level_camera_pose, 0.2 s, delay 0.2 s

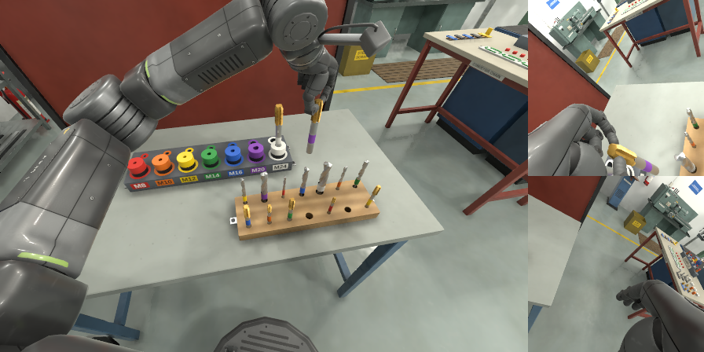R 554 175 138, 0 100 0, 18 0 98, 96, tips 15 -12 123, 21 106 124, 4 106 125, -13 107 122, -28 104 102. L 107 250 410, 3 100 4, -54 5 -84, 6, tips 19 -32 107, 20 -60 109, 6 -45 62, -10 -43 56, -22 -42 51. Base. Head 11 46. Camera 529, -1 75 66, 100 1 0
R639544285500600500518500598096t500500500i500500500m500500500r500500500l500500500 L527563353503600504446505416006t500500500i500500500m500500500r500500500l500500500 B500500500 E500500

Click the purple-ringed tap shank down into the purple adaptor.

R639544284 L505570369502600504451504413000t501485492i501516490
